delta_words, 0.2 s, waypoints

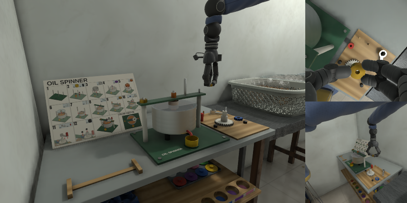R 280 159 880, -1 100 0, 52 1 85, 18, tips 0 -20 158, 15 19 160, -15 20 160. Base. Camera 353, -1 25 97, 100 4 0

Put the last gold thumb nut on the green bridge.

R left 28 up 20 near 34 cw 1 close 15t500506498i500495497m500493497 B500500500
